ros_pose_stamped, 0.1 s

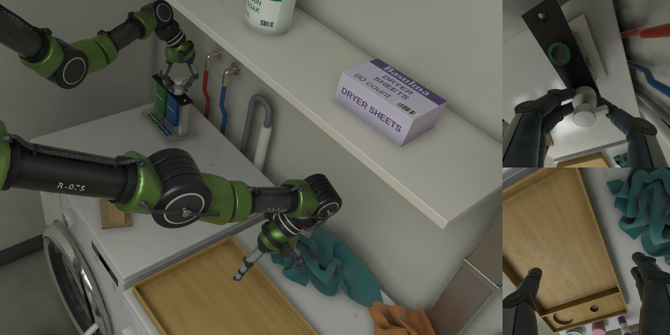R 661 -165 138, 0 0 -100, 100 0 0, 126, tips 0 -75 146, 12 74 147, -12 74 147. L 632 522 174, -1 -13 -99, 97 -22 2, 27, tips 0 22 145, 12 -24 146, -12 -21 147. Base. Camera 233 -753 1086, 36 65 -67, 92 -35 15
right_pose: {position: {x: 0.6611, y: -0.1654, z: 0.1379}, orientation: {x: -0.707, y: -0.707, z: 0.001, w: 0.001}}
right_gripper: {position: 0.1261}
right_thumb: {thumb_x: 0.0000, thumb_y: -0.0748, thumb_z: 0.1456}
right_index: {index_x: 0.0115, index_y: 0.0736, index_z: 0.1467}
right_middle: {middle_x: -0.0115, middle_y: 0.0736, middle_z: 0.1467}
left_pose: {position: {x: 0.6315, y: 0.5218, z: 0.1739}, orientation: {x: 0.781, y: 0.621, z: -0.042, w: 0.049}}
left_gripper: {position: 0.0268}
left_thumb: {thumb_x: 0.0000, thumb_y: 0.0215, thumb_z: 0.1449}
left_index: {index_x: 0.0115, index_y: -0.0240, index_z: 0.1462}
left_middle: {middle_x: -0.0115, middle_y: -0.0208, middle_z: 0.1465}
base: {forward: 0.0000, left: 0.0000, turn_left: 0.000}

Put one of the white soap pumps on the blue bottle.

right_pose: {position: {x: 0.6613, y: -0.1651, z: 0.1378}, orientation: {x: -0.707, y: -0.707, z: 0.002, w: 0.001}}
left_pose: {position: {x: 0.6310, y: 0.5219, z: 0.1724}, orientation: {x: 0.916, y: 0.397, z: -0.052, w: 0.036}}
left_gripper: {position: 0.0119}
left_thumb: {thumb_x: 0.0000, thumb_y: 0.0121, thumb_z: 0.1419}
left_index: {index_x: 0.0115, index_y: -0.0208, index_z: 0.1454}
left_middle: {middle_x: -0.0115, middle_y: -0.0087, middle_z: 0.1427}
base: {forward: 0.0000, left: -0.0001, turn_left: 0.000}
